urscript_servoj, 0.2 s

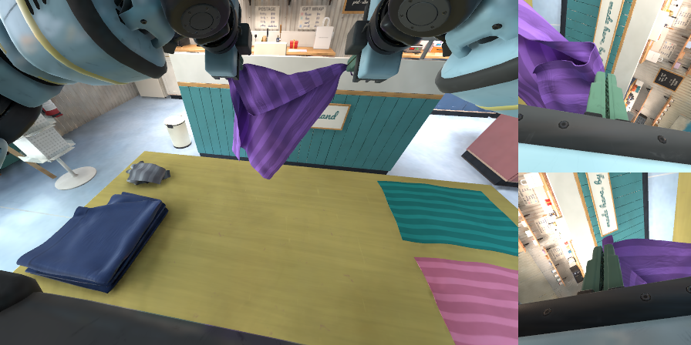R joints 123 29 -67 102 49 -93 -28, 609 -120 1290, 86 1 -50, -50 -1 -87, 2. L joints 131 31 -78 103 54 -88 -21, 604 125 1286, 87 1 -50, 50 1 87, 2. Torso joints 448. Base. Head 9 43. Camera 171 13 1368, 72 11 -68, 15 -99 0
servoj([2.1468, 0.4988, -1.1730, 1.7718, 0.8558, -1.6172, -0.4831]) # right
rq_move(251) # right
servoj([2.2869, 0.5478, -1.3636, 1.7989, 0.9468, -1.5306, -0.3607]) # left
rq_move(251) # left
set_torso([0.448])
set_base([0.000, 0.000, 0.0000])
set_head([0.1485, 0.7491])

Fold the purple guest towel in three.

servoj([2.1468, 0.4997, -1.1728, 1.7739, 0.8553, -1.6173, -0.4823]) # right
rq_move(255) # right
servoj([2.2873, 0.5478, -1.3635, 1.8003, 0.9459, -1.5313, -0.3594]) # left
rq_move(255) # left
set_base([0.000, -0.034, 0.0015])
